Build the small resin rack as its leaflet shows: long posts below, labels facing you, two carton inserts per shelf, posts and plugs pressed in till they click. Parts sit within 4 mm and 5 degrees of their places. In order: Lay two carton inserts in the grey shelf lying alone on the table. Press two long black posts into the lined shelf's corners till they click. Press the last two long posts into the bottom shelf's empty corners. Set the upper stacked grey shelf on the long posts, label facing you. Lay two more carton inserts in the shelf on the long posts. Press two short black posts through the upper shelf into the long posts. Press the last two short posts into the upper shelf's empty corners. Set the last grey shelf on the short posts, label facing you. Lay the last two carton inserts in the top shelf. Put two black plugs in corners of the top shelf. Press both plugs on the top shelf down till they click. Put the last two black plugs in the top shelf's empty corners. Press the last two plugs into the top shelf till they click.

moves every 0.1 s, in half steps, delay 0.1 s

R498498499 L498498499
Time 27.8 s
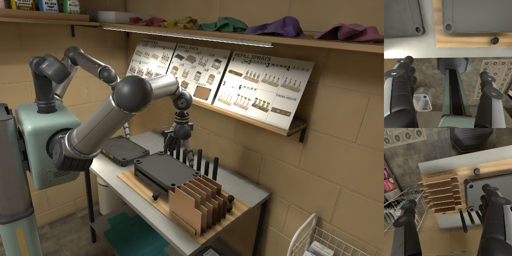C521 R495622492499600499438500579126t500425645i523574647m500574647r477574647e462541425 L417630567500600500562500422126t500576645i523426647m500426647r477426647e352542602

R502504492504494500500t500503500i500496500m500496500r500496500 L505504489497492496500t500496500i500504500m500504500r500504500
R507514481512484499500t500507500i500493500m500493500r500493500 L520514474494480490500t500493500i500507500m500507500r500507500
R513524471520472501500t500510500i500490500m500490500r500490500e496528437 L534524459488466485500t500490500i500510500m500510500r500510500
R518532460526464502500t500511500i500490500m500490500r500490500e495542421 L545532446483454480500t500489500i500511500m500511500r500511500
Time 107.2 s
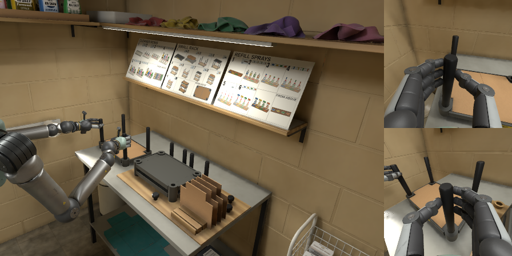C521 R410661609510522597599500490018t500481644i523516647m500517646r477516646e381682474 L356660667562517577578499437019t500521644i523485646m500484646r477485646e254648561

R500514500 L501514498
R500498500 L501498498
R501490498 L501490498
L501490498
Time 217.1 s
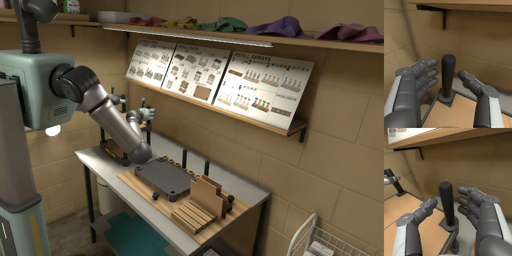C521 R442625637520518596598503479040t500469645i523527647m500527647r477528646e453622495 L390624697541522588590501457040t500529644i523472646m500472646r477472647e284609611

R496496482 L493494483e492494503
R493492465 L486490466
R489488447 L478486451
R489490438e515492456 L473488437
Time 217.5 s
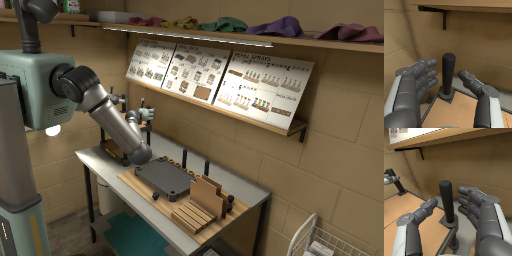C521 R441625633520518596598503479040t500470645i523528647m500528647r477528647e454622492 L388623693541522588590501457040t500530644i523472646m500472646r477472647e281608611

R494502454 L481500426499504502500
R501516476500504500500 L491516415499506502500e479508485
R508526493498506499500 L499526410498508499500e486512479
R511528501498506499500 L500530411498508499500e490520475
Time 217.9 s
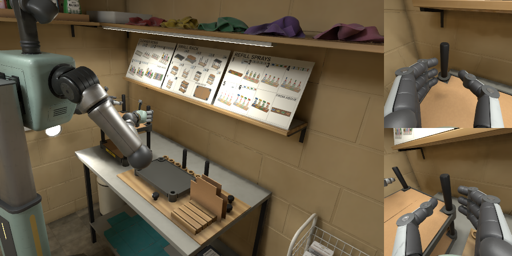C521 R440625624521518596597503478040t500470645i523528647m500528647r477528647e455621484 L384623677544523587589502455041t500530644i523472646m500472646r477472647e275610607

R509526500500504500500 L501526418500508500500e497520476
R505520498500504500500 L501520436500506500500
L503510463500504500500
hold
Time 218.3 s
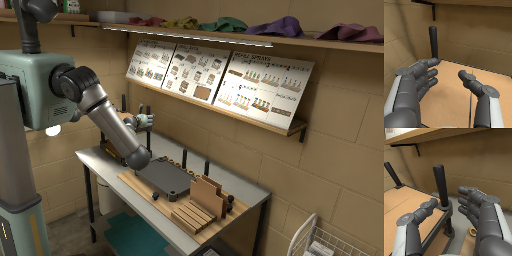C521 R442631624525519595597502474040t500470645i523528647m500528647r477528647e453622484 L384629660549524584586501450041t500530644i523472646m500472646r477472647e273613602

R500500500
L498500499
hold
hold
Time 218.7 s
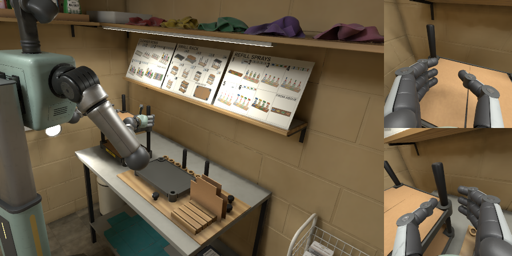C521 R442632624525519595597502474040t500470645i523528647m500528647r477528647e453623484 L385630659549524584586501449041t500530644i523472646m500472646r477472647e273614602

hold
R499498497 L497498496
R499498497
hold
hold
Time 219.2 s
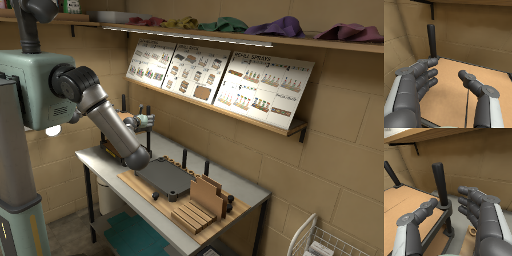C521 R442631624525519595597502474040t500470645i523528647m500528647r477528647e453622484 L384630659549524584586501449041t500530644i523472646m500472646r477472647e272614602

B500497497
B498486488
B496472475
B494459463
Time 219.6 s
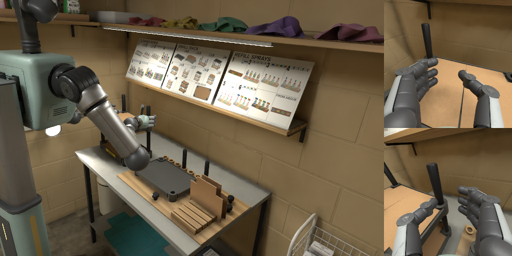C521 R447631620528519594596502472040t500470645i523528647m500528647r477528647e454623481 L390630657552524582585500447041t500530644i523472646m500472646r477472647e276614601

B492449454
B491443448
B491443448
B492446450
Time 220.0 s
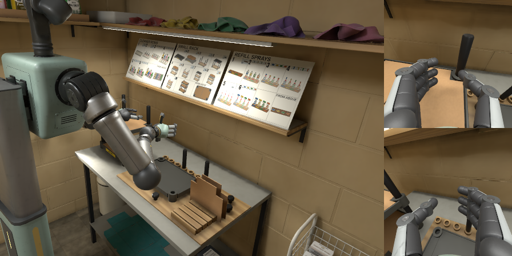C521 R482632587541519589591503458040t500470645i523528647m500528647r477528647e467622452 L431629631563524574576501435041t500530644i523472646m500472646r477472647e306614595

B493453457
B494465467
B497480481
hold
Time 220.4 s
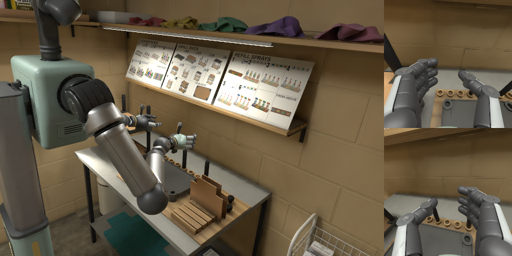C521 R505631558551519584585503448040t500470645i523528647m500528647r477528647e475622423 L460629607571524567568502427041t500530644i523472646m500472646r477472647e334614586

hold
hold
R499498497
hold
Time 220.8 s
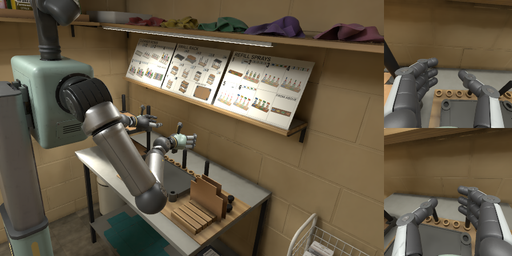C521 R504631559551519584585502448040t500470645i523528647m500528647r477528647e475623421 L459630609571524566568501427041t500530644i523472646m500472646r477472647e336614585

R503498490
hold
hold
hold
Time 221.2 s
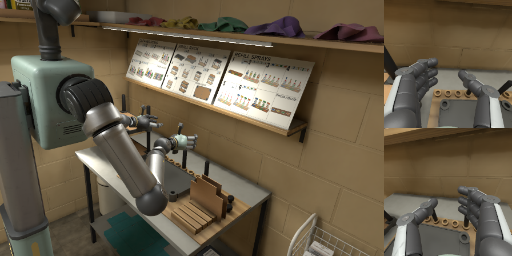C521 R505631557551519584585503447040t500470645i523528647m500528647r477528647e475622420 L460629607571524566568501426041t500530644i523472646m500472646r477472647e336614585

hold
R505518498500504500500 L510518494500506500500
R513542496500508500500 L524540488500512500500
R520562496498510499500 L537560485500518500500
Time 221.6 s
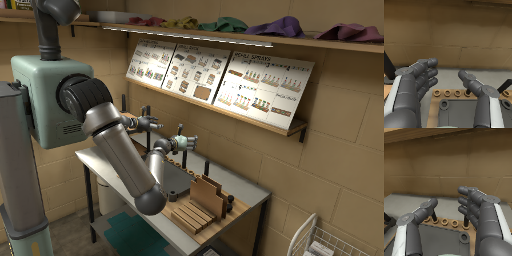C521 R506634558553519583584502446040t500470645i523528647m500528647r477528647e475623421 L462633607573524564566501425041t500530644i523472646m500472646r477472647e336614585

R523574498498512499500 L545572482501522498500e514504498
R523578498501514498500 L546578480499524497500e521504499
R523578498501516498500 L546578480499524497500e527508496
R524578497498516499500 L548580480501524498500
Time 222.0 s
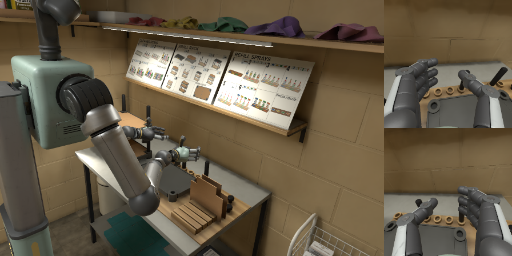C521 R512651557561519577579502438040t500470645i523528647m500528647r477528647e469627425 L472649603583523551553500415041t500530644i523472646m500472646r477472647e339615584

R524574497499514497500e476516539 L547576479502524496500
R527578496501514498500e476514544 L547578479502524496500
R526572497501514498500e474514547 L545572482502522496500
R520560496500512500500e477510542 L538560483502520496500
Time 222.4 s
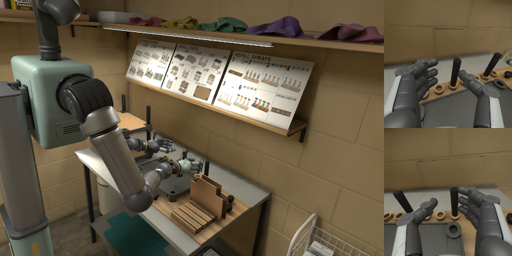C521 R518668557569518570571500430040t500470645i523528647m500528647r477528647e463631433 L483666599591520537537500407041t500530644i523472646m500472646r477472647e348619580

R511540496500508500500 L524540488502514496500
R504518497 L510518494
hold
hold
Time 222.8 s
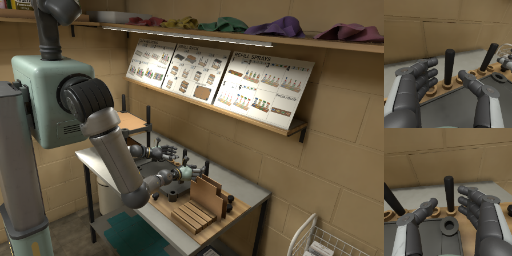C521 R520676557572518567568500427040t500470645i523528647m500528647r477528647e459633440 L488674597594518529530500404041t500530644i523472646m500472646r477472647e355621577

hold
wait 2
R501498498 L501498498
R503498499 L503498499
hold
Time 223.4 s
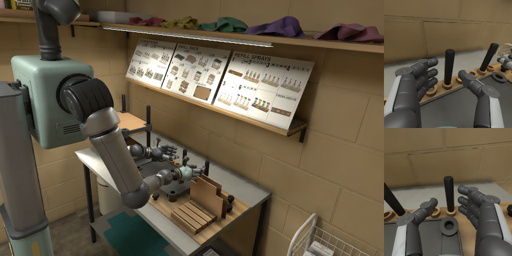C521 R520676556572518567568500427040t500470645i523528647m500528647r477528647e459633440 L488674597594518529530500405041t500530644i523472646m500472646r477472647e355621577

hold
hold
R516500513 L517502502498500499500
R532504525 L536508505497500496500
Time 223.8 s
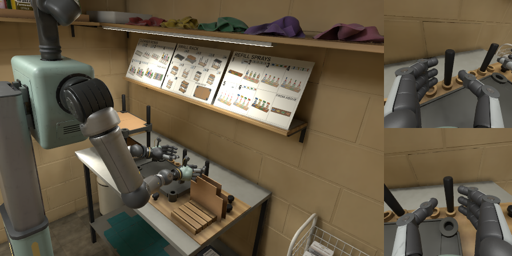C521 R521676557572518567568500427040t500470645i523528647m500528647r477528647e459633440 L488674597594518529530500405041t500530644i523472646m500472646r477472647e356621577

R535506529500502500500 L543508508
R526506524 L536504509
R523504521 L531502509
R520502519 L526502506
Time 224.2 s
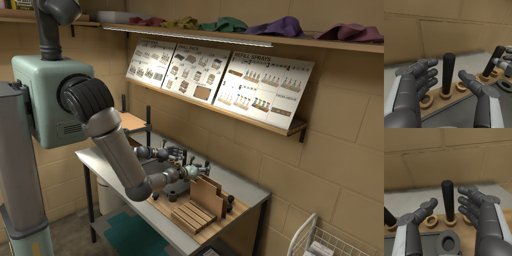C521 R529677563573518566567500426040t500470645i523528647m500528647r477528647e460632448 L497676599594517529530498404041t500530644i523472646m500472646r477472647e365622573

R512500511 L516500504
hold
L498498499
hold
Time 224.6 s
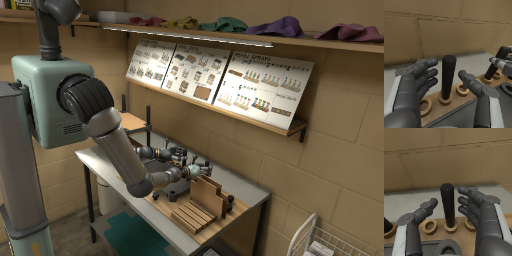C521 R531678565573518566567500426040t500470645i523528647m500528647r477528647e461631452 L500677600594517529530498405041t500530644i523472646m500472646r477472647e369622571

hold
hold
R498500499
R496500498
hold
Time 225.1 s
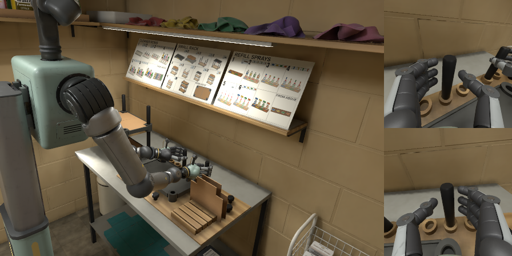C521 R531678565573518566567500426040t500470645i523528647m500528647r477528647e461631452 L500677600594517529530498405041t500530644i523472646m500472646r477472647e369622571

hold
hold
Rt500503500i500496500m500496500r500497500 Lt500498500i500503500m500503500r500503500
Rt500504500i500495500m500495500r500495500 Lt500496500i500505500m500504500r500505500
Rt500504500i500495500m500495500 Lr500505500
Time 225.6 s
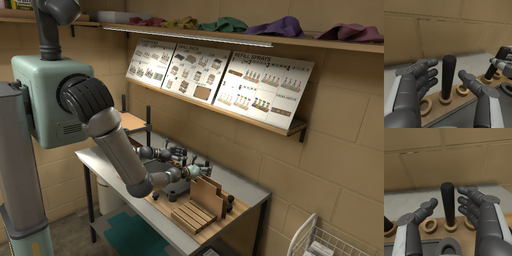C521 R531678565573518566567500426038t500471645i523526647m500526647r477527647e461631452 L500677600594517529530498405039t500529644i523473646m500473646r477473647e369622571

Rt500504500i500495500m500495500r500495500 Lt500496500i500505500m500504500r500505500
Rt500504500i500495500m500495500r500495500 Lt500496500i500505500m500504500r500505500
Rt500504500i500495500m500495500r500495500 Lr500505500
Rt500504500i500495500m500495500r500495500 Lt500496500i500505500m500504500r500505500
